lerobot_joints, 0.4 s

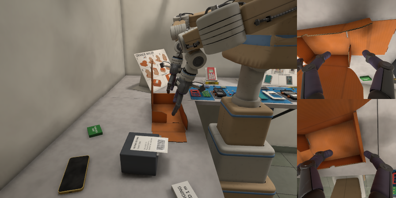R joints 81 10 -102 97 -72 -22 -79, 374 -84 106, 19 8 -98, -25 -96 -12, 77, tips 0 -42 142, 0 52 145. L joints 71 25 -95 110 -67 -35 74, 360 110 98, 27 -21 -94, 9 98 -19, 79, tips 0 48 146, 0 -48 146. Torso joints 594. Base. Camera 414 800 412, 9 -92 -38, -100 -9 -1
{"right_j1.pos": 81.0, "right_j2.pos": 9.7, "right_j3.pos": -102.0, "right_j4.pos": 97.0, "right_j5.pos": -72.3, "right_j6.pos": -21.7, "right_j7.pos": -79.4, "right_grip.pos": 61, "right_thumb_x.pos": 0.0, "right_thumb_y.pos": -41.6, "right_thumb_z.pos": 141.7, "right_index_x.pos": 0.0, "right_index_y.pos": 51.5, "right_index_z.pos": 145.3, "left_j1.pos": 71.0, "left_j2.pos": 24.6, "left_j3.pos": -95.0, "left_j4.pos": 110.4, "left_j5.pos": -67.4, "left_j6.pos": -35.1, "left_j7.pos": 74.1, "left_grip.pos": 63, "left_thumb_x.pos": 0.0, "left_thumb_y.pos": 48.1, "left_thumb_z.pos": 146.2, "left_index_x.pos": 0.0, "left_index_y.pos": -47.6, "left_index_z.pos": 146.2, "t1.pos": 594.0, "forward.pos": 0.0, "left.pos": 0.0, "turn_left.pos": 0.0}

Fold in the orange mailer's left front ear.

{"right_j1.pos": 87.4, "right_j2.pos": 7.2, "right_j3.pos": -105.4, "right_j4.pos": 99.4, "right_j5.pos": -70.4, "right_j6.pos": -15.0, "right_j7.pos": -48.7, "right_grip.pos": 69, "right_thumb_x.pos": 0.0, "right_thumb_y.pos": -51.9, "right_thumb_z.pos": 145.9, "right_index_x.pos": 0.0, "right_index_y.pos": 50.8, "right_index_z.pos": 146.6, "left_j1.pos": 67.6, "left_j2.pos": 36.6, "left_j3.pos": -92.2, "left_j4.pos": 121.1, "left_j5.pos": -58.6, "left_j6.pos": -29.0, "left_j7.pos": 64.3, "left_grip.pos": 63, "left_thumb_x.pos": 0.0, "left_thumb_y.pos": 48.1, "left_thumb_z.pos": 146.2, "left_index_x.pos": 0.0, "left_index_y.pos": -47.5, "left_index_z.pos": 146.3, "t1.pos": 595.0, "forward.pos": 0.1, "left.pos": 0.0, "turn_left.pos": 0.0}
